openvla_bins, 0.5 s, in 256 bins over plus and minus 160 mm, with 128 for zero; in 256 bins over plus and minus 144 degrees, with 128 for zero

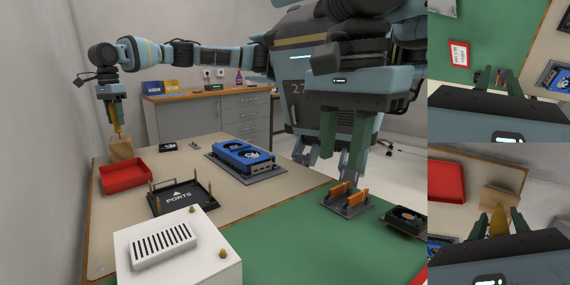R -334 -75 725, 6 95 30, -78 -14 60, 50. L 186 18 311, 6 95 32, -45 -26 85, 33. Base. Camera 274, -6 -95 -32

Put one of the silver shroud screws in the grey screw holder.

127 75 110 128 128 128 46 128 128 128 128 128 128 77 128 128 128
